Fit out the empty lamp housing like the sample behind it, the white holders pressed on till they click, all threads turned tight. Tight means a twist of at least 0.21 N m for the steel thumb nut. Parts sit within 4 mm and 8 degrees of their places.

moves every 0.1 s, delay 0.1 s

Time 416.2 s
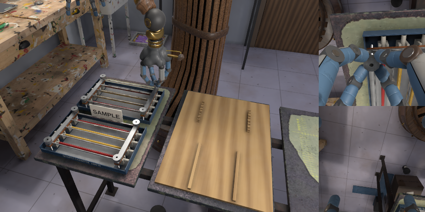C541 R396622612500600500563500423195t500390679i609500679m500609679r391500679e409565714 L497660482500600500543500410020t500520678i520500678m500480678r481500678e454513538

hold
hold
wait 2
L501500499
hold
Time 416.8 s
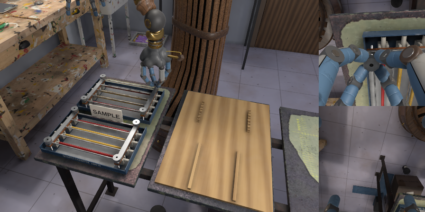C541 R396622612500600500563500423195t500390679i609500679m500609679r391500679e409565714 L497661482500600500543500410020t500519678i520500678m500480678r481500678e454514538

hold
hold
L501501500500497500500
L501503501500495500500
L501504501
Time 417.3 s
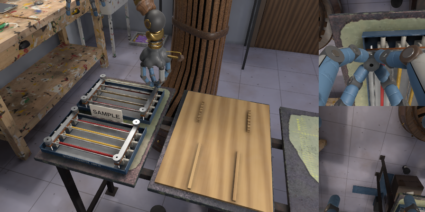C541 R396622612500600500563500423195t500390679i609500679m500609679r391500679e409565714 L497661482500600500544500410020t500519678i520500678m500480678r481500678e454514537

L502504500
L502503500
L501503500
L501503500
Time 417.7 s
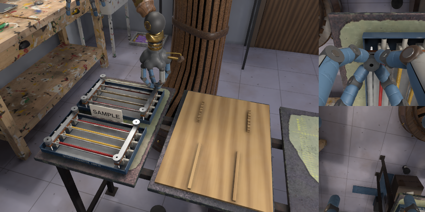C541 R396622612500600500563500423195t500390679i609500679m500609679r391500679e409565714 L497663482500600500547500412020t500519678i520500678m500480678r481500678e454515537

L502503500
hold
L501501500
Li482501490m501520489
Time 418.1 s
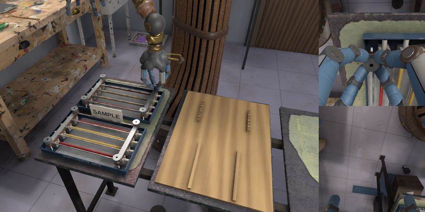C541 R396622612500600500563500423195t500390679i609500679m500609679r391500679e409565714 L497664482500600500547500412020t500519678i521500678m500480678r481500678e454516536

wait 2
L501500500500513501500
L501501500500528501500t500488493i483501491m501518489r518499490
L501501500500540500500
L502501500500549500500i484502491m501518490r517499490
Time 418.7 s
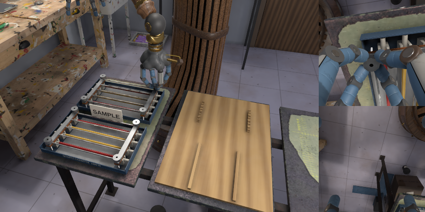C541 R396622612500600500563500423195t500390679i609500679m500609679r391500679e409565714 L497664482500600500528500404020t500519678i521500678m500480678r481500678e454519540

L502500500500554500500t500489494m501517491
L502500500500555500500i484502492r517499491
L502501499500555501500
L502501499500554501500
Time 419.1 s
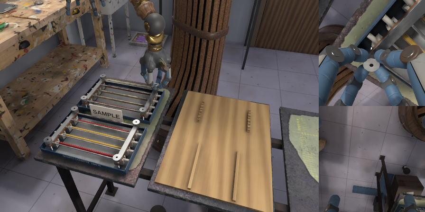C541 R396622612500600500563500423195t500390679i609500679m500609679r391500679e409565714 L497664482501600501453501412020t500519678i520500678m500480678r481500678e454532554

L502501499499554501500
L502501499499555501500
L502501499500555500500
L501501499500554500500
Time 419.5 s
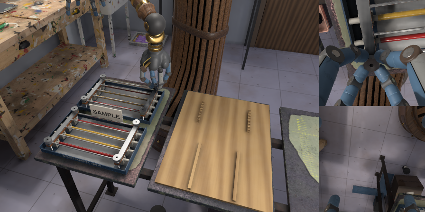C541 R396622612500600500563500423195t500390679i609500679m500609679r391500679e409565714 L497664482500600500401500485020t500520678i520500678m500480678r480500678e459552569

L501501499500554501500
L502501499500554501500e520536519
L501501499500554501500
L501501499500554500500
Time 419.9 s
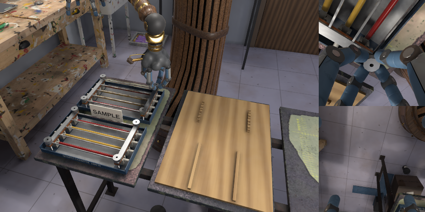C541 R396622612500600500563500423195t500390679i609500679m500609679r391500679e409564714 L497664483500600500421500562020t500520678i520500678m500480678r480500678e468568578

L501501499500554500500
L501501499500554501500
L501501499500555501500
L501501499500555501500
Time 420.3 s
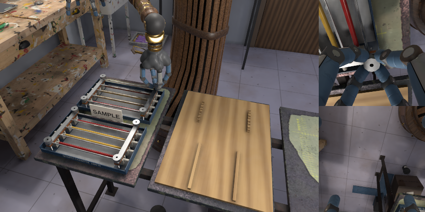C541 R396622612500600500563500423195t500390679i609500679m500609679r391500679e409564714 L497664482501600500481500598020t500520678i520500678m500480678r480500678e477581584

L501501499501554501500
L501501499501554501500
L501501499500554501500e541535498
L501501499500553501500t500491496i488501494m502512494r513499493
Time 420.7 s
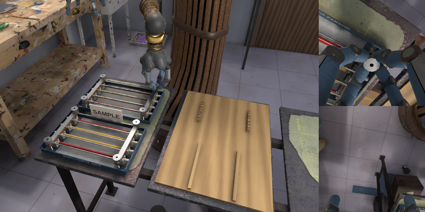C541 R396622612500600500563500423195t500390679i609500679m500609679r391500679e409564714 L497664482500600500559500581020t500520678i520500678m500480678r480500678e495598586

L501501499500545500500t500497499i496500498m500504498r504499498
L501501499500534500500t500501500i501500500m500499500r499500500
L501501500500519501500r499500500
L502500500500505501500t500502500i501500500m500498500r498500500
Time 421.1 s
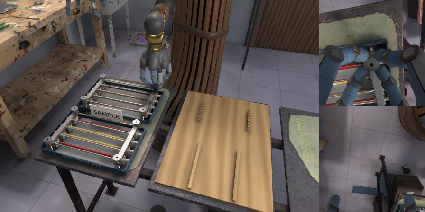C541 R396622612500600500563500423195t500390679i609500679m500609679r391500679e409565714 L497664482501600500597499523023t500521679i522500679m500478678r479501679e512611584

L502500500500489501500i502500500m500498500r498500500
L502500500500474500500t500504500i504500500m500495500r495500500
L501500500500460500500t500504500i505500500
L501499500500451500500i503500500
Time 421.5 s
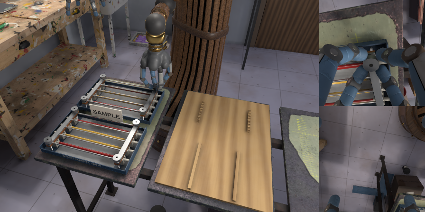C541 R396622612500600500563500423195t500390679i609500679m500609679r391500679e409565714 L497664482500600500589500546030t500525679i525500679m500475678r476501679e503605586

L501499500500448500500
L501500500500447500500t500501500r499499500
L501500499500447500500e458460497
L501499500500447499500
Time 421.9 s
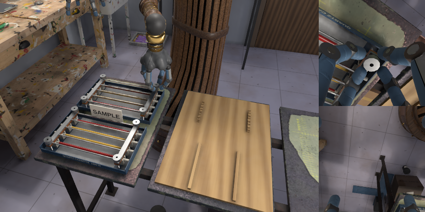C541 R396622612500600500563500423195t500390679i609500679m500609679r391500679e409565714 L497664482499600500539500592034t500527679i527500679m500473678r474500679e489594586

L501499500500447499500
L501499500499447499500
L502499500500447499500
L502499500500448500500
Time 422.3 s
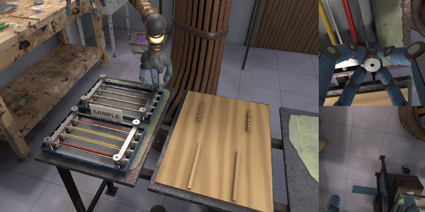C541 R396622612500600500563500423195t500390679i609500679m500609679r391500679e409564714 L497664482500600500460500592035t500527679i527500679m500473679r473500679e473576582

L501500500500448500500
L501500500500447499500
L501499500500447499500
L501499500500448500500
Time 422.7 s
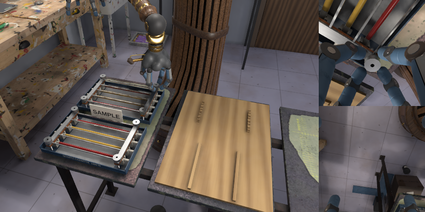C541 R396622612500600500563500423195t500390679i609500679m500609679r391500679e409564714 L497664482500600500406500535035t500527679i527500679m500473679r473500679e463560573

L501499500500448500500e484462477
L501499500500447499500
L501499500500447499500
L502500500500447499500
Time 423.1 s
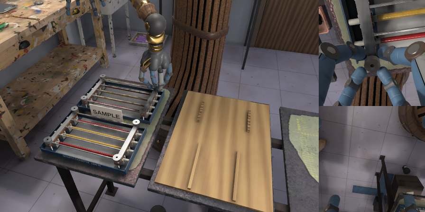C541 R396622612500600500563500423195t500390679i609500679m500609679r391500679e409565714 L497664482500600500410500457035t500527679i527500679m500473679r473500679e456544563

L501500500500447500500
L501499500500447500500
L502499500500448499500e498467469
L501499500500449499500t500497500i498500500m500502500r502500500
